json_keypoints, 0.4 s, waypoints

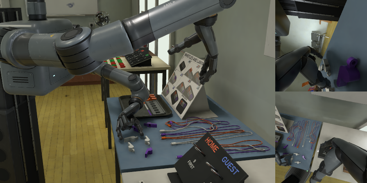R 589 -137 385, -62 24 -75, 78 15 -61, 96, tips 17 -13 122, 29 106 123, 6 107 125, -18 107 121. L 367 89 30, 42 -63 -65, 76 64 -12, 52, tips 17 0 123, 28 -92 125, 6 -44 75, -13 -40 67. Base. Camera 597 -975 558, -18 94 -30, 98 18 -1
{"right": {"points": [664.0, -165.8, 474.4, 543.9, -145.9, 420.1, 634.5, -128.9, 349.7], "thumb": [16.8, -12.7, 121.9], "index": [29.1, 106.0, 123.5], "middle": [5.6, 106.9, 124.6], "ring": [-18.0, 106.8, 121.1]}, "left": {"points": [316.5, 164.5, 108.1, 394.4, 111.6, 25.6, 339.7, 66.0, 34.3], "thumb": [16.7, 0.2, 123.3], "index": [27.7, -92.1, 125.2], "middle": [5.6, -44.0, 75.0], "ring": [-13.1, -40.2, 66.5]}, "base": [0.0, 0.0, 0.000]}

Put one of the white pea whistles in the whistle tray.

{"right": {"points": [663.8, -165.9, 474.2, 543.7, -146.0, 420.0, 634.3, -129.0, 349.6], "thumb": [16.8, -12.6, 122.0], "index": [29.1, 105.9, 123.5]}, "left": {"points": [316.6, 164.0, 97.1, 393.7, 110.5, 14.6, 341.0, 66.5, 22.9], "thumb": [16.6, -3.8, 123.3], "index": [27.7, -90.1, 125.2], "middle": [5.6, -44.0, 75.1], "ring": [-13.2, -40.2, 66.1]}, "base": [0.0, 0.1, 0.000]}
